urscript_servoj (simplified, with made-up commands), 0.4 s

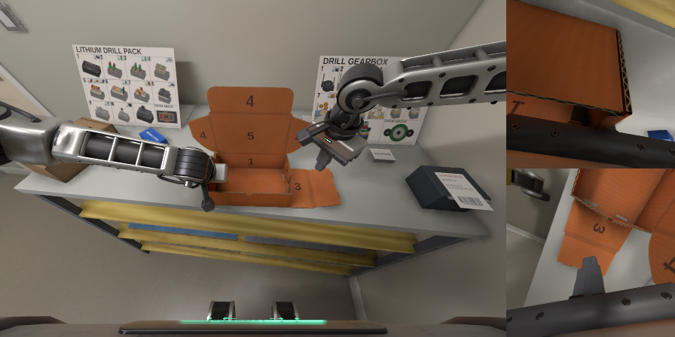R joints 113 43 -120 115 -85 70 -57, 408 -178 984, 7 -2 -100, 82 56 4, 0. L joints 86 37 -115 117 -139 68 -84, 446 124 883, 50 0 -87, 2 100 1, 10. Torso joints 451. Base. Head 0 50. Camera 116 0 1320, 64 0 -77, 0 -100 0
right: servoj([1.9642, 0.7591, -2.0921, 2.0058, -1.4785, 1.2302, -1.0009])
right: rq_move(255)
left: servoj([1.5013, 0.6383, -2.0087, 2.0481, -2.4246, 1.1899, -1.4653])
left: rq_move(232)
set_torso([0.451])
set_base([0.000, 0.000, 0.0000])
set_head([0.0005, 0.8720])

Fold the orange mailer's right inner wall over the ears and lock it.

right: servoj([1.9972, 0.8642, -2.1374, 2.0361, -1.5319, 1.2105, -1.3634])
right: rq_move(252)
left: servoj([1.4922, 0.6302, -2.0162, 2.0444, -2.4546, 1.2035, -1.4482])
left: rq_move(234)
set_head([0.0010, 0.8695])
